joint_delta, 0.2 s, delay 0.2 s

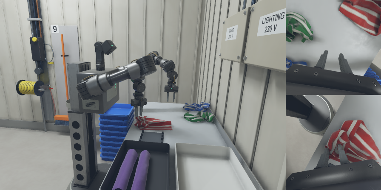R joints 114 -2 -103 127 -64 11 82, 336 -12 82, -1 0 -100, 69 73 0, 29. L joints 119 23 -118 94 -73 25 69, 559 214 142, 0 0 -100, -100 -3 0, 36. Torso joints 625. Base. Camera 580 -1249 558, -17 95 -25, 98 17 1

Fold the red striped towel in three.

R500500500500500500500507
